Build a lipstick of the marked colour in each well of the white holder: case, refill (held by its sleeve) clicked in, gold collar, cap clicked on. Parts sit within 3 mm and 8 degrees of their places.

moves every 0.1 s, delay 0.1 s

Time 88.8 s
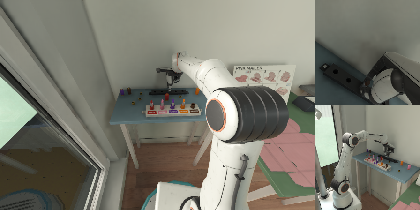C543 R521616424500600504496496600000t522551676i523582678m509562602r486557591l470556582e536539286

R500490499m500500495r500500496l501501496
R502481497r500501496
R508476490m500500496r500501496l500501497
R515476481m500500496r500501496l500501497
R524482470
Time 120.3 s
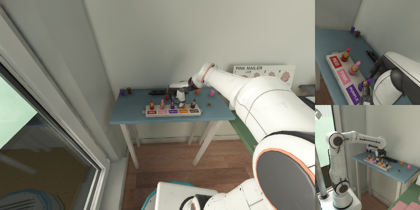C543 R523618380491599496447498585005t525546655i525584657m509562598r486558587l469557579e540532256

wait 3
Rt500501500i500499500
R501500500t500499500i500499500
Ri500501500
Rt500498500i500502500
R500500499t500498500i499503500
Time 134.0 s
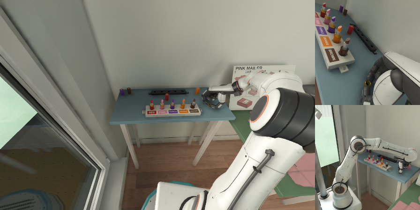C543 R586629390489599497440496580005t524546654i526584657m509561605r486557594l470555584e561541285

Rm500500496r500500496l500501497
R499499499t500501500i500498499r500500496l501500497
R498493498m500500496r500501496l501501497
R494486497500501500500t500502500m500501497r500501497l500501497
R485477495500504500500
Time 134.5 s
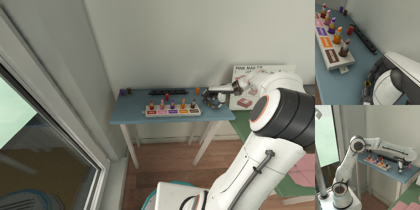C543 R584627389489599497440496580006t524546654i525584656m509562599r486558588l470557580e559540284

R476473492500507500500
R469469490500509500500i500498500m500500499
R466470489500509500500
R464469488500509500500
R464470488500508500500
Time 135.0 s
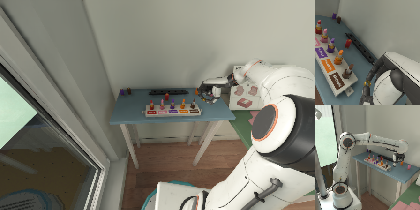C543 R570613385489599498452496588006t524546654i525584657m509562598r486558587l469557579e550535272

R467476489500507500500
R471483491500506500500
R480493493
R488500495500501501500
R495503498
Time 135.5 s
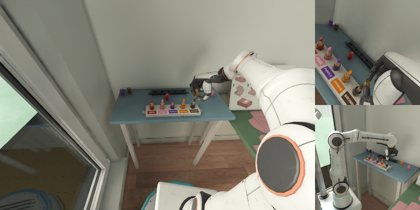C543 R555604381490599499462497592006t524546654i525584657m509562598r486558587l469557579e541532256

hold
hold
hold
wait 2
R501500500
hold
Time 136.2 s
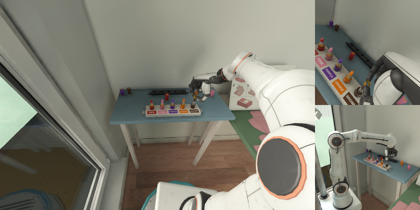C543 R554605381489599499462496592006t524546654i525584657m509562598r486558587l469557579e541532257

hold
hold
R501502498501500500500
R501505497
R501510498501500500500
R500513499
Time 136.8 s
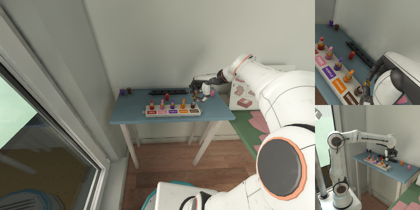C543 R555607380489599500462495592006t524546654i525584657m509562598r486558587l469557579e541532256

R500514499
R500511499
R500511500
R500511500
R500511499
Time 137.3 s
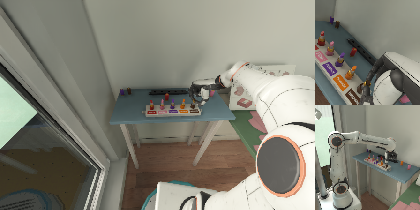C543 R555613380489599501462495592006t524546654i525584657m509562598r486558587l469557579e541532257

R501510499
R501507499
R500505499
hold
hold
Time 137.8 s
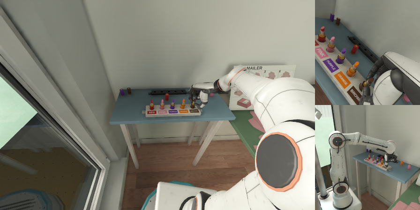C543 R555618380489599501462495592006t524546654i525584657m509562598r486558587l469557579e541533258

R500500500
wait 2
Rt500501500i500499500
Rt500499500i500501500
Rt500498500i500502500
Rt500497500i500502500
Rt500497500i500503500
Rt500494501i499506500m500500501r500500501l500500501
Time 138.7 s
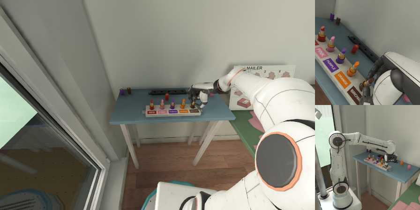C543 R555618380489599501462495592009t524544654i525586657m509562598r486558587l469557579e542533258

Rt500497501m500500504r500500503l500500502
Rt500500501m500499506l500500502
Rr500500503l500500502
R500498499m499500503r500500503l501500502
R500491499l501500502
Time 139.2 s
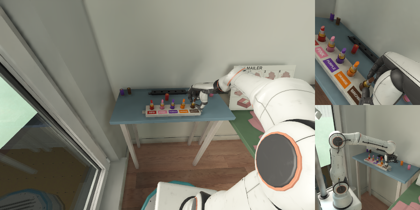C543 R555618380489599501462495592014t524541655i524592657m509561603r486558591l469557581e542533258

R500482500m500500502r500499502
R499472501m500500501l500499501
R494466503
R483464509l501499501
R473469515
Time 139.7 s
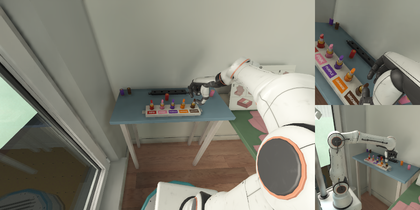C543 R553606382489599501462495592013t524542655i524592657m509561605r486557594l469556584e541532256

R468475518
R470482517
R477489513
R484495509
R493498504
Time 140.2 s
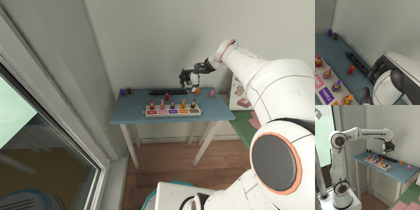C543 R538595390490599500462496592013t524542655i524592657m509561605r486557594l470556584e541533260

hold
hold
hold
Rt500499501i499501502
Rt500490511i497513513
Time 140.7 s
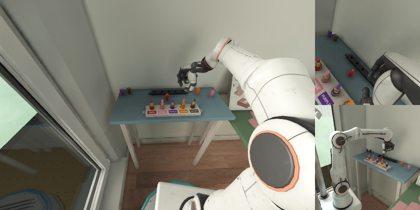C543 R537595391489599501462495592014t524542655i524592657m509561605r486557594l470556584e541533260

Rt500472521i496534521
Rt501456519i496546515
Rt498459508i501537503
Rt497473499
Ri502507498
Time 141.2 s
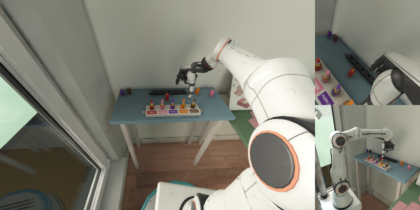C543 R537595391489599501462495592093t522490677i521646677m509561605r486557594l470556584e541533260

Rt499495499
hold
Rt500499500
hold
hold
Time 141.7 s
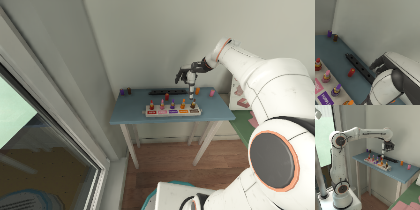C543 R537595391489599501462495592099t521485675i522648676m509561605r486557594l470556584e541533260

hold
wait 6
R494500503500502499500t500508501i500490502
R487501507500505499500t500513501i500484502
R477503512500509498500t500515501i500483501
R471505515501512496500t500513500i500487500
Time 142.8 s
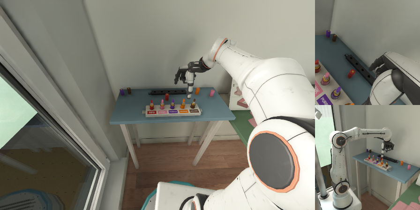C543 R535596393490599501465496594086t522493676i522638678m509561605r486557594l470556584e541533261

R466508518501514496500t500513500i500487500
R465511519502514496500t500513500i500487500
R470518516502513496500t500513500i500487500
R479522511502512497500t500511500i500488500
R489520506501508498500t500510500i500488500
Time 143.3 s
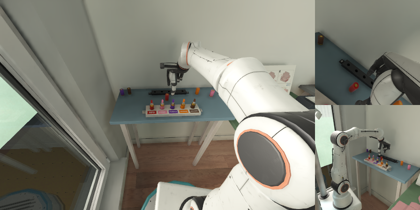C543 R518603403498600503491497600050t522516677i522613678m509561605r486557594l470556584e538533266

R496515501501503499500t500510500i500488500
R500508499t500510500i500490500
Rt500510500i500496500
Rt500499500
Rt500501500i500496500m500500498r500501498l500500498
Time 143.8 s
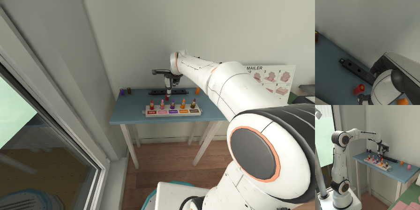C543 R516609404500600504496496600029t522530677i522599678m509561605r486557594l470556584e537533267

Rt500502500i500498500m500501500r500501500l500500501
Rt500505500i499498500r500500501l500500501
Rt500505500m500500502
R500502499t500503499i500496499m500500501r500500499
R500507499t500501500i500499500r500500499
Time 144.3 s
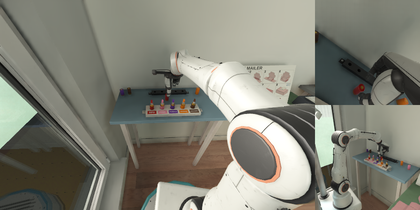C543 R516609404500600504496496600024t522534677i521597678m509562605r486557594l470556585e537533267

R500513499t500503500i500497500
R500516500t500508499i501492499m500500496r500500497l501500497
R500516499t500503500i500497500m500500501r500500501l501500500
R501512499t499503500i499497500m500500501l500500501
R501507499t499502501i499498501
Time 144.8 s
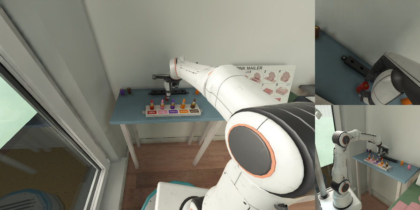C543 R515617404500600504496496600015t522540676i522592678m509561604r486557593l470556584e537534268

R501503499i500496500
Rt500504500i500495500
Rt500505500i500494500
Rt500505500
Rt501505498i501495498r500500499l501500499
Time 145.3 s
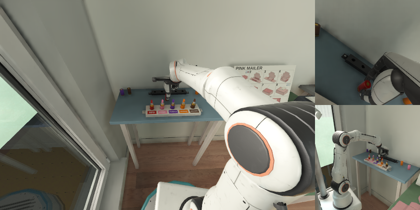C543 R515618404500600504496496600010t521543677i522587679m509562605r486557594l469556585e537534268

Rt501510497i501490496m500500496r500500496l501500496
R500496499t502515495i503486495
R498489497i502487496m500500495r500500496l501501496
R493481491t501515496i502486496m500500495r500500496l501501496
R486476482r500500496
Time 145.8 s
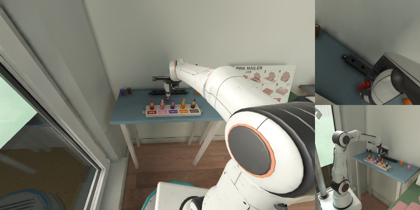C543 R515615404500600504496496600008t521545676i522586678m509562600r486557589l470556580e537533266

R478473475m500500496r500501496l500501497
R474471471t502515496m500500496r499501496l500501497
R472470469
R471471468m500500496r499501496l500501497
R472474469
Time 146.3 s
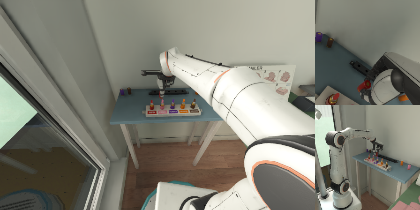C543 R503602392500600505496495600008t521545676i522586678m509562594r486558584l470558575e539532256

R474478471m500501496r500502498l500501498
R478486476
R485497483m500501498r500502499
R492503490
hold
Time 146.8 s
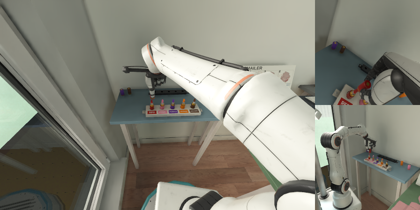C543 R491593378500600505496495600009t521545676i522586678m510564590r486560580l469559573e542532249

hold
R501500500
hold
R501501500t503521494i503480493
R501504500t503524493i504477492r499501499
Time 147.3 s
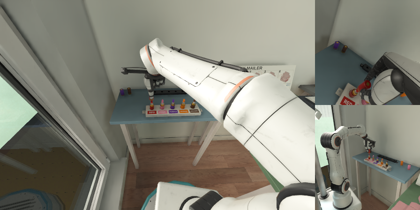C543 R490594377500600504496496600009t521545676i522586678m510564589r486560580l469559573e542532248

R501509500t503525492i504476491
R501514500501500500500
R501517500
R501517499
R501514499
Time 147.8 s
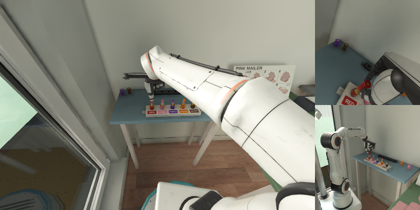C543 R490600378500600505496495600008t521545676i522586678m510564589r485561580l469559573e542532248

R501512499
R501509499
R501508499
R500507500
R500508500
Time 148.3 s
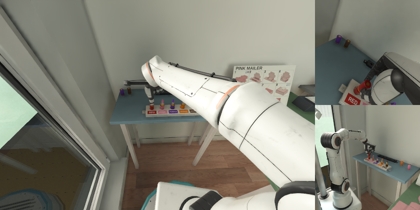C543 R490607378500600505496495600008t521545676i522586678m510564589r485561580l469559573e542532249

R501508499
hold
hold
R501503499t503520494i503481493
R501501499t501507498i501493498
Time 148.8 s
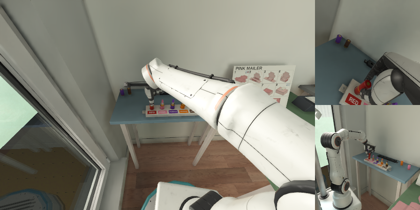C543 R490608378500600506496494600008t521546676i522586678m510564589r485561580l469559573e542532249

R501500499t500499500i500501500
Rt500499500
Rt500498500i500501500
Rt500498500i500501500
Rt500495500i499505500m500500502r500499501l500499501
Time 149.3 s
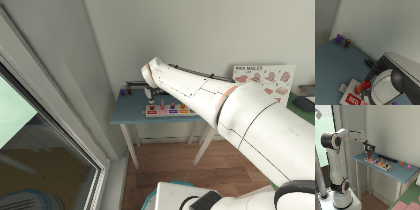C543 R490607378500600505496495600012t520543676i522589678m510564589r485561580l469559573e542532249

Rt500493500i499509500m500499507r500499502l501497504
Rt501495500m500499505r500497509l501496505
Ri500503500m499499509r500498506l501498507
Rm499501506
R501498500m499502505r500500503l501500503
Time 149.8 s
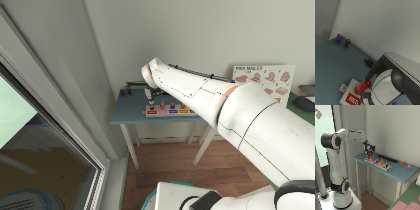C543 R490608378500600505496495600022t521537676i521597678m509562600r486558587l469555580e542532249

R501491500m500500503l501500502
R501483500m500500503r500500503l501500503
R504476501r500500503
R510475503m500500502r500500503l501500502
R524482507m500499502r500500503
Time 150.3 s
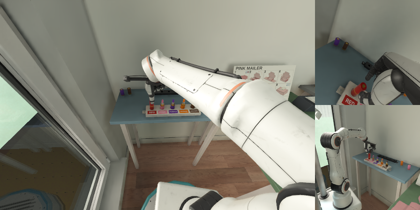C543 R491600378500600505496495600022t521536676i522597678m509563603r486558592l470555584e542532248

R538491512
R546497516m500500502
R549501517m500500501
R549504517
R550506517
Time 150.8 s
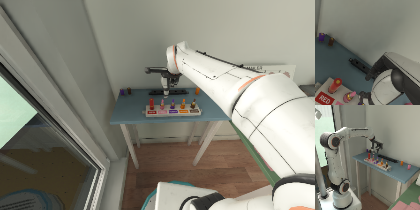C543 R512597385499600505496495600022t521536676i522597678m509562605r486558594l470555584e541533248

R548505517
R549505517
R549505517
R550505517
R549505516500501499500
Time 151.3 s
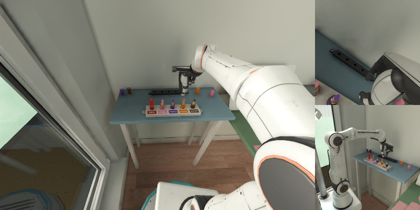C543 R542601396499600504496496600022t521536676i522597678m509562605r486558594l470555584e540532257

R548506516
R548506517
R549505517
R549505517
R548505516
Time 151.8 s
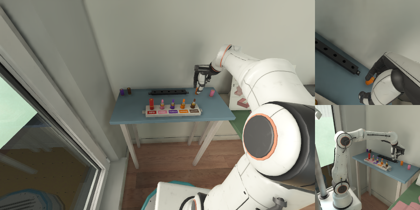C543 R565604404499600504496496600022t521536676i522597678m509562605r486558594l470555584e543534268

R549506516
R547505516
R545505515
R541505514
R530506510
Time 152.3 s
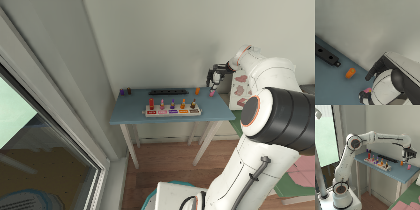C543 R591607413499600503496497600022t521536676i522597678m509562605r486558594l470555584e553538282

R518506505
R507503502
R502500500
hold
hold
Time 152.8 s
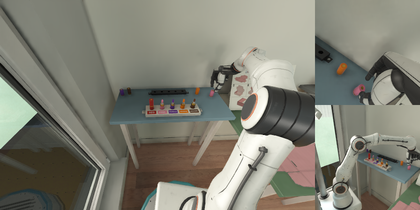C543 R598609415500600504496496600022t521536676i522597678m509562605r486558594l470555584e557541288

hold
hold
hold
R499498499
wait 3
R500505498
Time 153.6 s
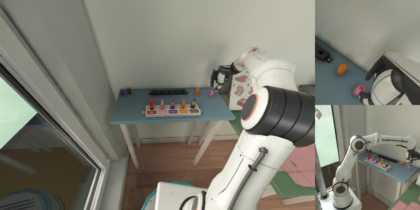C543 R598609415500600504496496600022t521536676i522597678m509562605r486558594l470555584e557541287

R500511497
R500515498
R500515499t500502501i500497500
R500514499t500504501i500494500
R500509498t500504500
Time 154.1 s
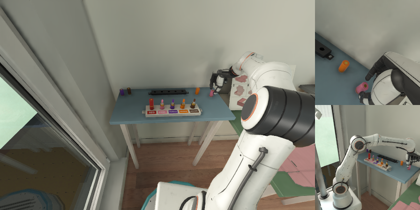C543 R598615415500600504496496600021t521537676i522596678m509562605r486558594l470555584e557541287

R500503499t500506500i500494500
R500501499t500506500i500494500
Ri500494500
Rt500502500i500497500
Rt500506498i501494498m500500499r500500499l500500499
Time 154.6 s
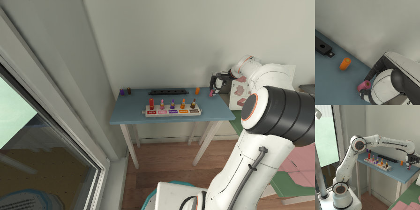C543 R598618415500600504496496600010t521544677i522588679m509562605r486558594l470555584e557541288

Rt501512496i502489496m500500496r500500496l500501497
R499498499t501516495i502485495m500499495r500500496l501501496
R497493498m500500495r500500496l501501496
R493487496m500500495r500500496l501501496
R481484492m500500496r500501496
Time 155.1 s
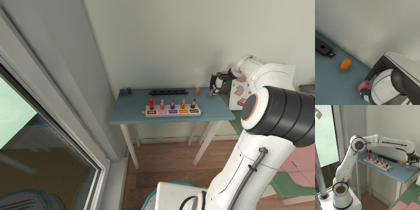C543 R596616414500600504496496600008t522545676i522586678m509562599r486558588l470557579e556541286

R468484487m500500496r500501496l501501497
R459484483m500500496r500501496l500501497
R455485480m500500496r500501496l500501497
R454487480m500500496r500501496l500501497
R453487481m500501496l500501497
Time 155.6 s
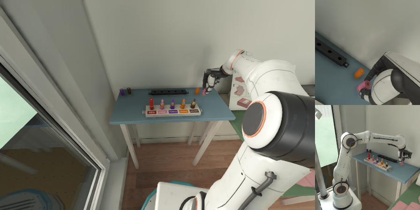C543 R575608406500600505497495600008t521545676i522586678m509562593r486559582l469558574e546535272

R453487481r499502498
R454486480
R454486480
R453486480
R453487480
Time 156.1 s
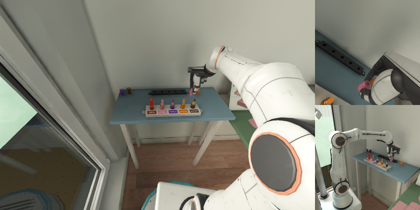C543 R550601396501600505497495600008t521545676i522586678m510563590r485561580l469559572e540532257

R454487481
R455487481
R455487481
R453487480
R455488481
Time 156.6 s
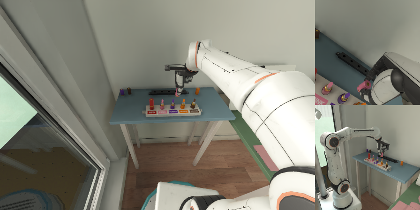C543 R524594385501600505497495600008t521545676i522586678m510563590r485561580l469559572e540533246

R457492482
R461496484
R473503489
R485507493
R494506497
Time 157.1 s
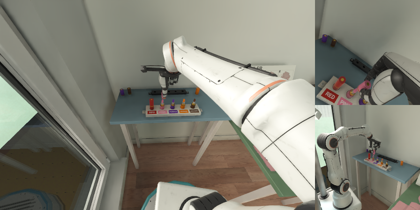C543 R506593379501600505497495600008t521545676i522586678m510563590r485561580l469559572e543533243

hold
hold
R502499500499500501500
hold
hold
